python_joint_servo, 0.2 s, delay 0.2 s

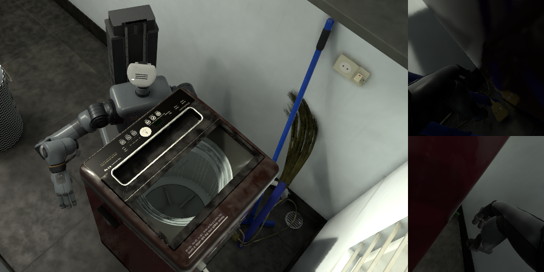R joints 6 62 43 132 68 -96 25, 454 -430 628, 29 1 -96, 96 -6 29, 37, tips 17 20 124, 26 73 124, 6 73 124, -15 74 121. L joints 10 6 11 78 23 -22 -20, 665 354 148, 50 1 -86, -86 -2 -51, 40, tips 17 -8 123, 27 -85 125, 6 -44 75, -13 -40 67. Torso joints 58. Base. Camera 1129 -343 2262, -42 29 -86, 36 92 14
right.servo_j([0.097, 1.086, 0.745, 2.305, 1.188, -1.683, 0.436])
right.gripper.move(0.037)
right.move_thumb(0.017, 0.020, 0.124)
right.move_index(0.026, 0.073, 0.124)
right.move_middle(0.006, 0.073, 0.124)
right.move_ring(-0.015, 0.074, 0.121)
left.servo_j([0.172, 0.101, 0.187, 1.358, 0.394, -0.385, -0.348])
left.gripper.move(0.040)
left.move_thumb(0.017, -0.008, 0.123)
left.move_index(0.027, -0.085, 0.125)
left.move_middle(0.006, -0.044, 0.075)
left.move_ring(-0.013, -0.040, 0.067)
torso.move(0.058)
base.move(0.000, 0.000, 0.000)

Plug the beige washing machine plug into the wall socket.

right.servo_j([0.096, 1.084, 0.745, 2.306, 1.187, -1.683, 0.435])
right.gripper.move(0.036)
right.move_thumb(0.017, 0.021, 0.124)
right.move_middle(0.006, 0.074, 0.124)
left.servo_j([0.230, 0.195, 0.085, 1.161, 0.577, -0.197, -0.420])
left.gripper.move(0.041)
left.move_thumb(0.017, -0.007, 0.123)
left.move_middle(0.006, -0.043, 0.075)
